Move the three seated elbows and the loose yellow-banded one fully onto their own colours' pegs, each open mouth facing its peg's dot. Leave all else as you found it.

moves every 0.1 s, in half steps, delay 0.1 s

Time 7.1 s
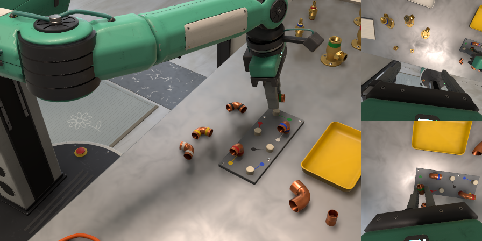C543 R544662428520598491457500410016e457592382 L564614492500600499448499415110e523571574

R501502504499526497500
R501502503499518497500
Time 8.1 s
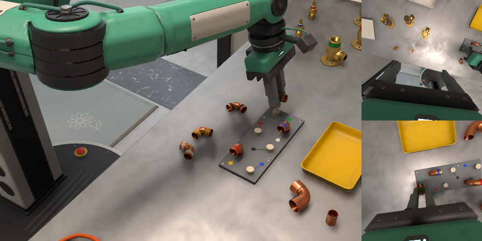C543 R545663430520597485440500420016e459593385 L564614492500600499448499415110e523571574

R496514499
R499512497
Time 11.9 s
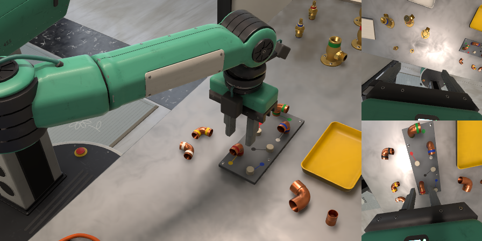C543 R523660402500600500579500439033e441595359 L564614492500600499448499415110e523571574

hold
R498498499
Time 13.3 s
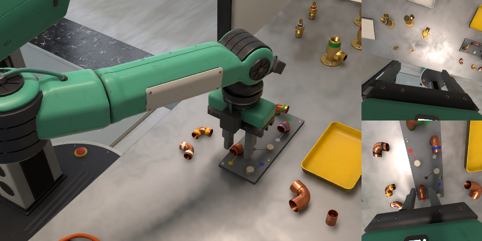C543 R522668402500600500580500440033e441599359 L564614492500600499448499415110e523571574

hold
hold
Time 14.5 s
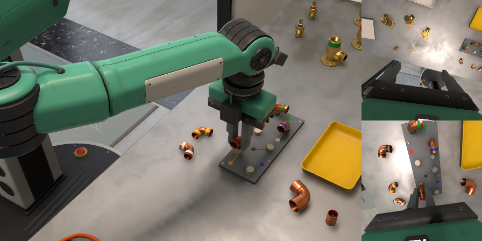C543 R522663402499600500578500438016e441597359 L564614492500600499448499415110e523571574

R504482508497544501500
R507486511497564503500
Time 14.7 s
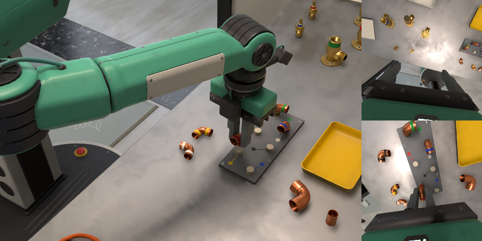C543 R523662403499600499570500428016e442596359 L564614492500600499448499415110e523571574

R509492512496580505500
R508498513497586508500
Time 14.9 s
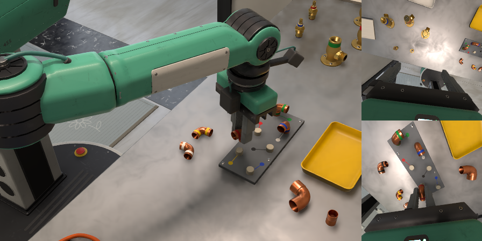C543 R524660404496600498540500408016e444595363 L564614492500600499448499415110e523571574

R507500515497588508500
R510500514499590508500
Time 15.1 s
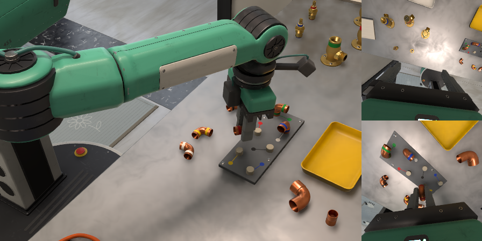C543 R525661406493600499516501401016e445595364 L564614492500600499448499415110e523571574

R510500514502590507500e515500522
R507500515502592507500e513500517
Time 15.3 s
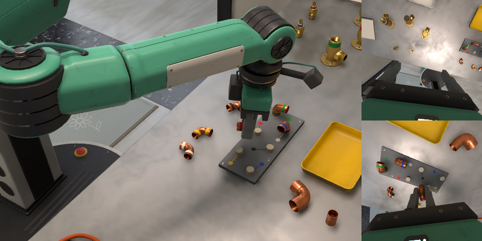C543 R527661408490599504474501404016e448595367 L564614492500600499448499415110e523571574

R507498515502592507500e509510512
R510500514504592506500e506514506
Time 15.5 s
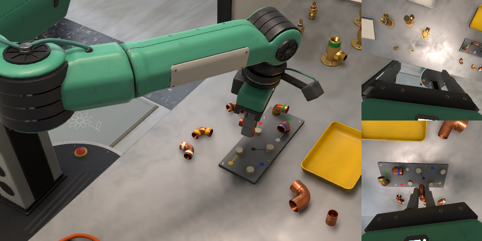C543 R528661409489599507449500414016e449595368 L564614492500600499448499415110e523571574

R510500514507590505500e502510501
R509500516508590503500
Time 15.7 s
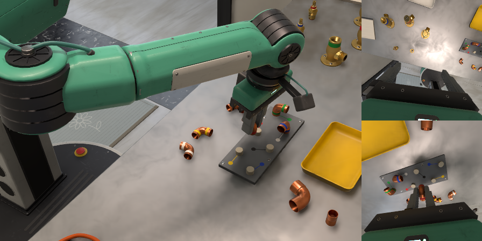C543 R530661411491599514418500443016e449597368 L564614492500600499448499415110e523571574

R510498514508590503500
R508500513508582503500
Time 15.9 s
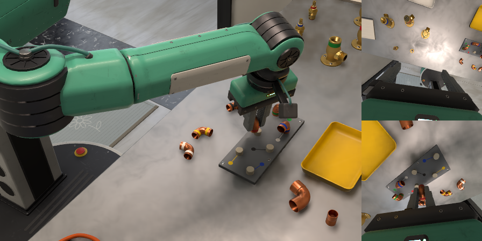C543 R531661413494598518406501466016e448597367 L564614492500600499448499415110e523571574

R506500513506572500500
R506502508504558499500
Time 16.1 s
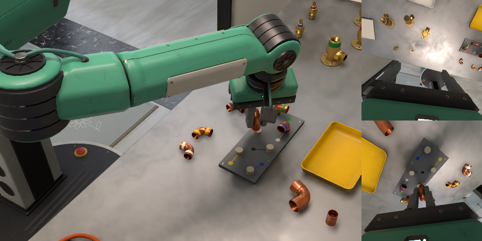C543 R532662414501598522400500502016e447597365 L564614492500600499448499415110e523571574

R504502506504544499500
R502502505503530499500
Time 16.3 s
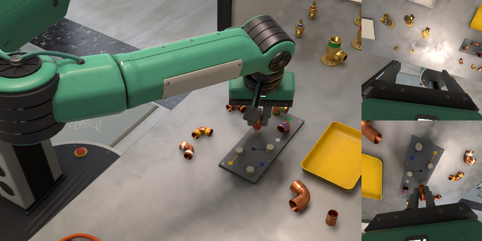C543 R533662415504597523401500516016e446597365 L564614492500600499448499415110e523571574

R501502504503522499500
R499502502
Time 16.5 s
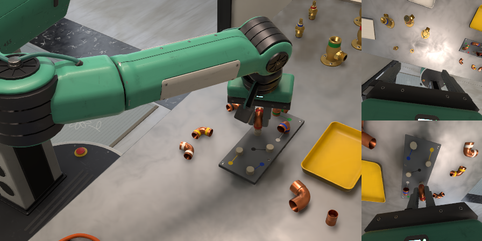C543 R533662416507597523403501526016e446597364 L564614492500600499448499415110e523571574

R496502499500506500500
hold
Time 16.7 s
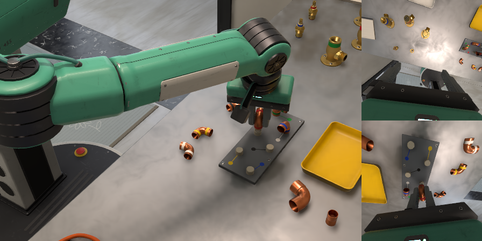C543 R533663416508597523404500529016e445597364 L564614492500600499448499415110e523571574

hold
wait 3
R497506501502500501500
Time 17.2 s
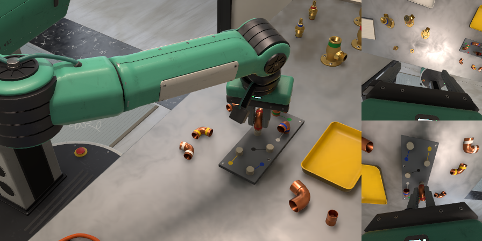C543 R533663416508597523405500530016e445597364 L564614492500600499448499415110e523571574

R497514501
R497512501
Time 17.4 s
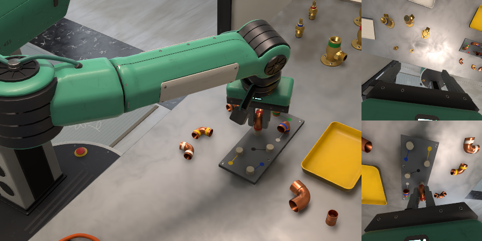C543 R533665416507597524405500530016e445599364 L564614492500600499448499415110e523571574

R497506501
R499502504497502501500
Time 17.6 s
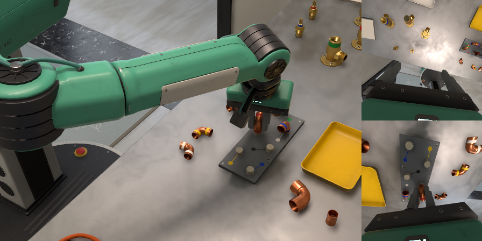C543 R533665416507597524405500530016e445599364 L564614492500600499448499415110e523571574

R499502504491502501500
R499502504481500506500
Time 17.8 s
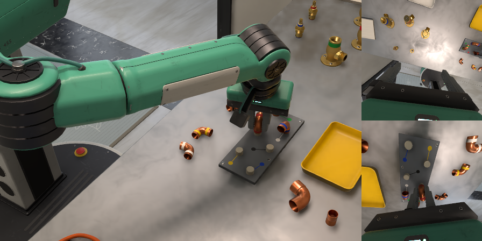C543 R533666416507598520405500531016e446598365 L564614492500600499448499415110e523571574

R499502504471498509500
R497504501474500508500
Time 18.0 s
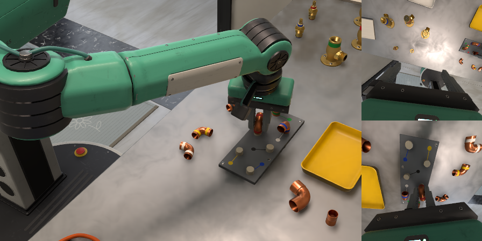C543 R533667416504599513405500531016e448597367 L564614492500600499448499415110e523571574

R497506501482500504500
R496508499490500503500
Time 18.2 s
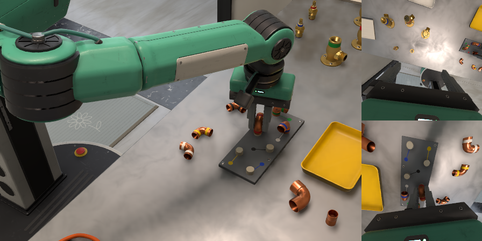C543 R534667417501600502405500531016e452594373 L564614492500600499448499415110e523571574

R496506499
hold
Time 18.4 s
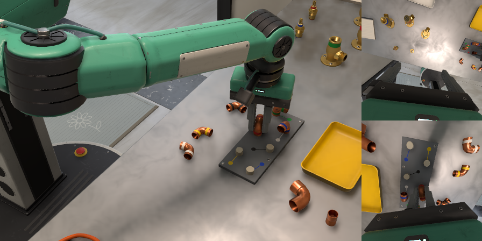C543 R534668417500600501405500531016e452594373 L564614492500600499448499415110e523571574

R498502499
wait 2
R498500499500500500517
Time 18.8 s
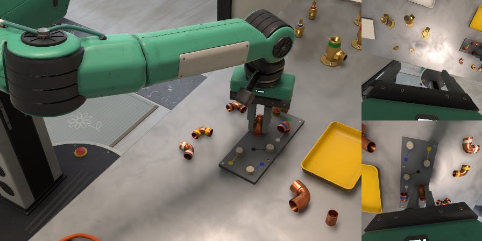C543 R534668417500600501405500531016e453594374 L564614492500600499448499415110e523571574

R498498499
hold
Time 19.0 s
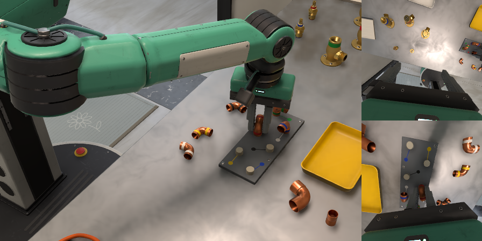C543 R534668417500600501405500531028e453594374 L564614492500600499448499415110e523571574

R496496501
hold
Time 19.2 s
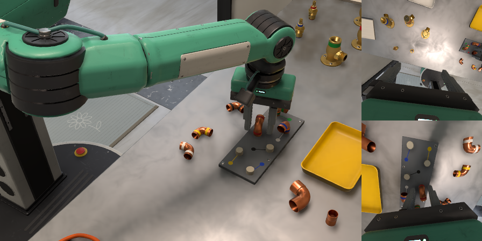C543 R534668417500600501405500531033e453594374 L564614492500600499448499415110e523571574

hold
hold
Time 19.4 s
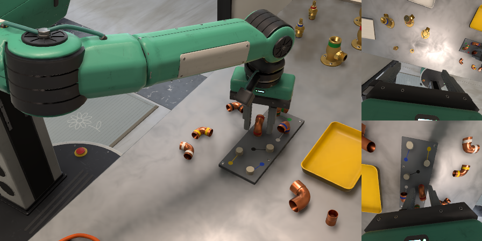C543 R534668417500600501405500531033e453594374 L564614492500600499448499415110e523571574

hold
R498486499
R498472499
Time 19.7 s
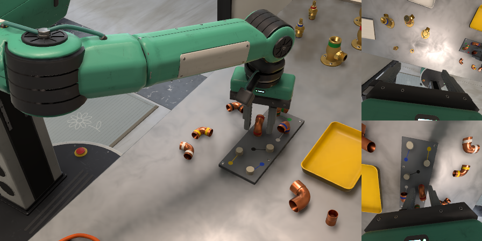C543 R534668417500600501405500531033e453594374 L564614492500600499448499415110e523571574

R500454500501502498500
R505442498500508500500
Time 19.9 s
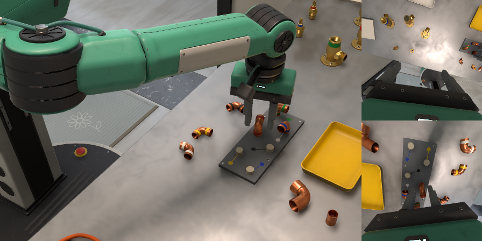C543 R534664417500600501405500531033e452593373 L564614492500600499448499415110e523571574

R524454498500520500500
R542476500500532500500
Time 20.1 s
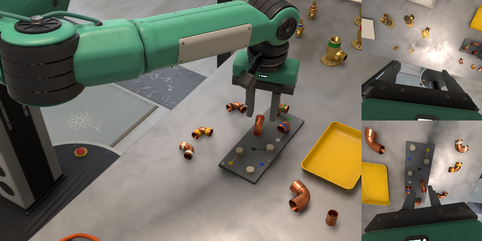C543 R536657416500600501408500538033e453589375 L564613492500600499448499415110e523571574

R549502500499536502500
R545518499498534499500
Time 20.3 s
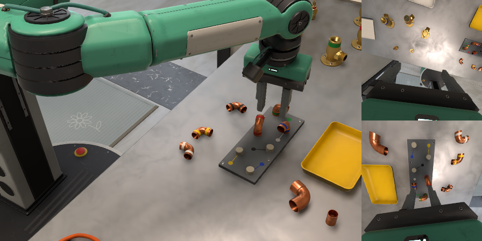C543 R541657416500600501412500548033e455589378 L564614492500600499448499415110e523571574

R529518497498524499500
R511510498500512500500
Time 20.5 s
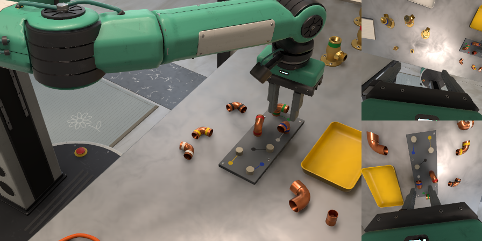C543 R546660416500600500419499559033e459592385 L564614492500600499448499415110e523571574

R501504498
hold
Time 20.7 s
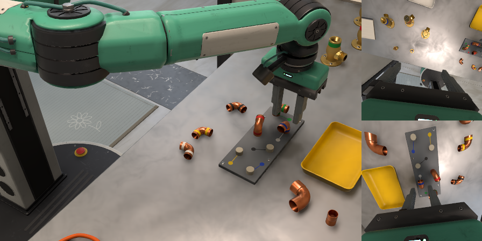C543 R547660416499600501420499560033e459593386 L564614492500600499448499415110e523571574

hold
hold
hold
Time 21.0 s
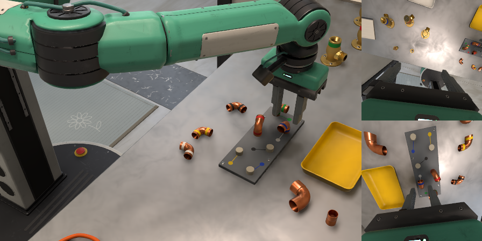C543 R547660416500600500420499560033e459593386 L564614492500600499448499415110e523571574

hold
R498506499
R498514499
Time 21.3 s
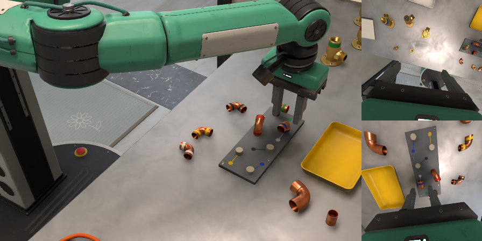C543 R547661416500600500420499560033e459593386 L564614492500600499448499415110e523571574

R497524501
R498530499
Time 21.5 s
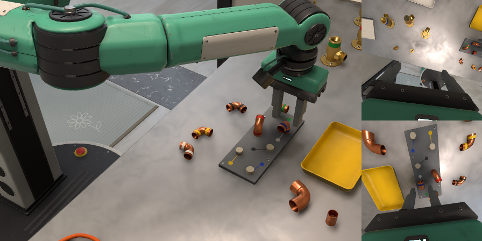C543 R547663416500600500420499560033e459594386 L564614492500600499448499415110e523571574

R496526499
R496518499
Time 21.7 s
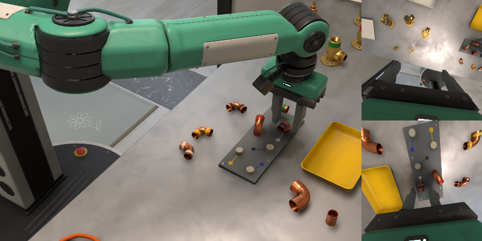C543 R547667416499600500420499560033e460596386 L564614492500600499448499415110e523571574

hold
hold
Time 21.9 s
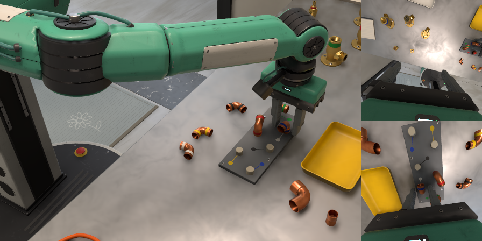C543 R547668416499600500420499560033e460597387 L564614492500600499448499415110e523571574

R496498501501500498467
hold
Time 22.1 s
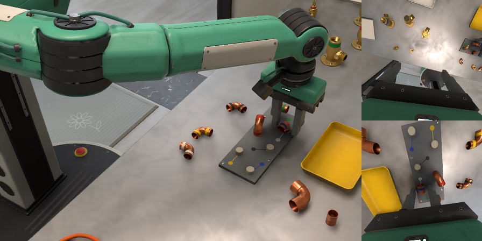C543 R547668416500600500420500560028e460597386 L564614492500600499448499415110e523571574

R498498499
hold
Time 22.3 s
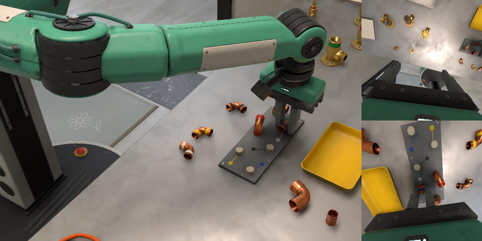C543 R547668416500600501420500560016e460597386 L564614492500600499448499415110e523571574

hold
hold
R496492499
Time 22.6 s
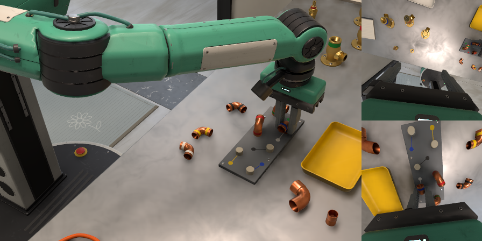C543 R547668416500600501420500560016e460597386 L564614492500600499448499415110e523571574

R496486499
R496480499
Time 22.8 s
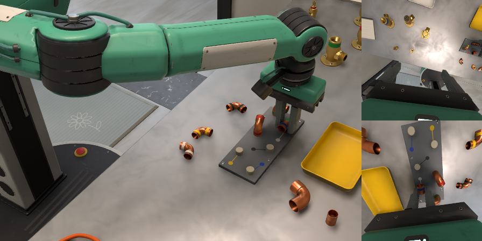C543 R547668416500600501420500560016e460597386 L564614492500600499448499415110e523571574

R496476499
R496476499500496500500
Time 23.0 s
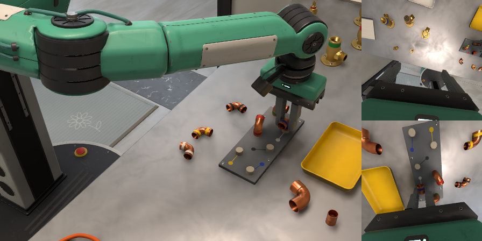C543 R547665416500600501420500560016e459596386 L564614492500600499448499415110e523571574

R495480496497490501500
R491484490497474501500
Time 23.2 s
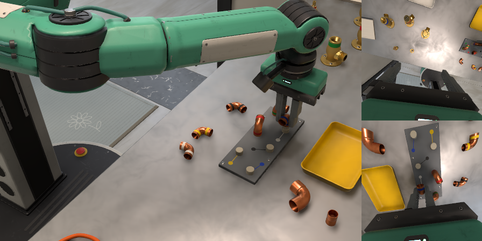C543 R547663416500600501419500558016e459594386 L564614492500600499448499415110e523571574

R486484485497454501500
R480486478496434501500
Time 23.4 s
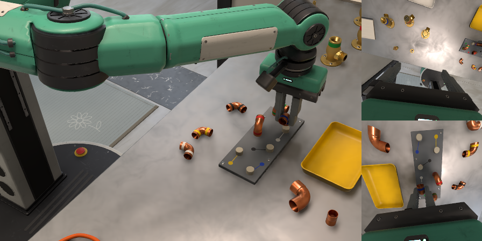C543 R546662415499600499412500548016e459593385 L564614492500600499448499415110e523571574

R476492472493418502500
R475498470491410501500
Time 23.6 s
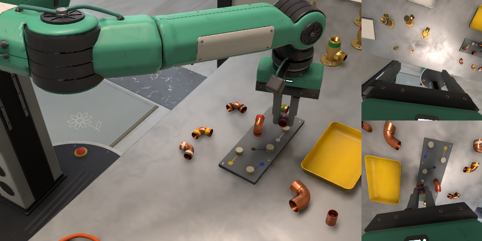C543 R544661412500600497402500522016e458592383 L564614492500600499448499415110e523571574

R475500470492408499500
R474500472492408497500
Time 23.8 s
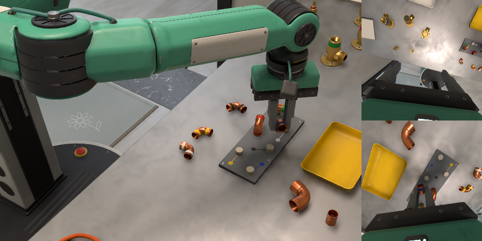C543 R541661408502600493402500478016e454591377 L564614492500600499448499415110e523571574

R475500470493408495500
R475500470495408496500
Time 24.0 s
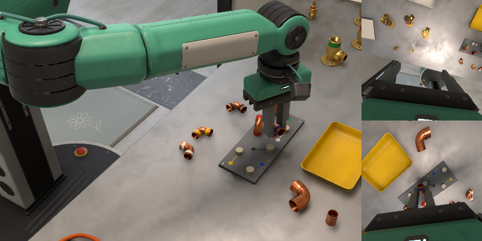C543 R538661405506599492416501446016e451590372 L564614492500600499448499415110e523571574

R475500470496408494500
R475500470496408492500e465500454
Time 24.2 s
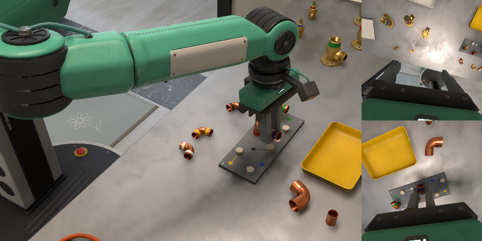C543 R536661402511599493440501420016e447590366 L564614492500600499448499415110e523571574

R475500470496406492500
R476498472498408493500
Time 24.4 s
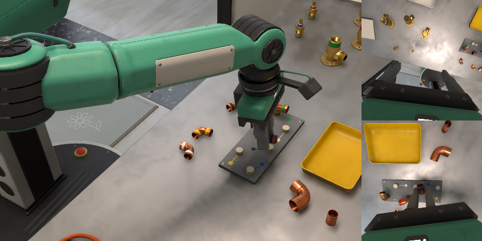C543 R533661398516599496472500404016e442590360 L564614492500600499448499415110e523571574

R476500472501410492500
R477500475501416492500
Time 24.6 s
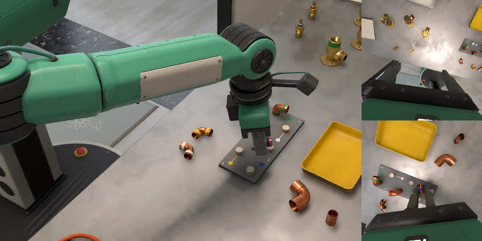C543 R531661396519598502506501400016e437592355 L564614492500600499448499415110e523571574

R478502478503424492500
R483502481502440494500
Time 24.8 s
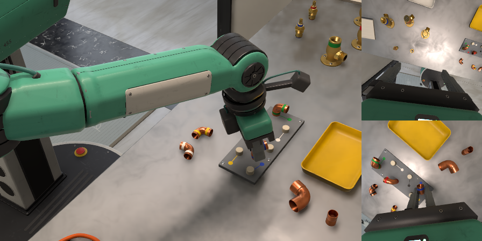C543 R529662394520598506528500404016e435593353 L564614492500600499448499415110e523571574

R488502487501454496500
R491502490501466498500
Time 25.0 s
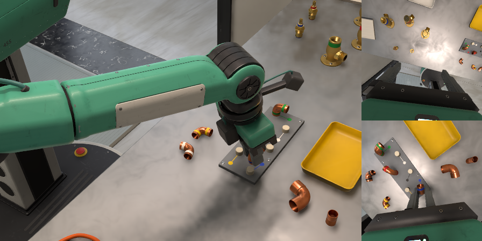C543 R528662392520597511548500412016e432595350 L564614492500600499448499415110e523571574

R492502493501478498500
R493502495501488498500
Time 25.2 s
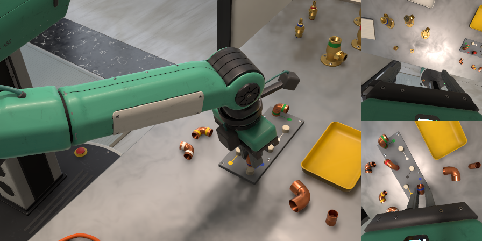C543 R527663391519597514559500419016e430597349 L564614492500600499448499415110e523571574

R494500498500494500500
hold
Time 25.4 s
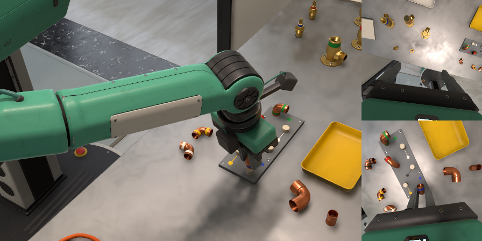C543 R527663390519597515561500420016e430597349 L564614492500600499448499415110e523571574

hold
R498500499
hold
